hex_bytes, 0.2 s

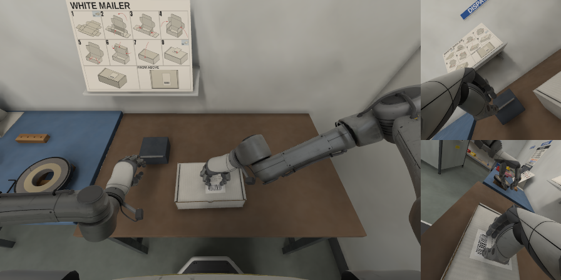R 20 653 309, -2 100 -6, -99 -1 14, 33, tips 15 28 134, 25 74 136, 7 79 138, -12 75 131. L -253 591 329, 3 82 57, -4 57 -82, 14, tips 16 -35 135, 24 -65 135, 6 -66 135, -11 -66 131. Base. Head 0 52. Camera 759, 0 78 62, 100 0 0

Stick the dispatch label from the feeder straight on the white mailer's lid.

6C88407C88008008009807FD7E88008008158038007EE7F6800818800800800800800800800DD0800800800800800800800800800800800800800800800800800
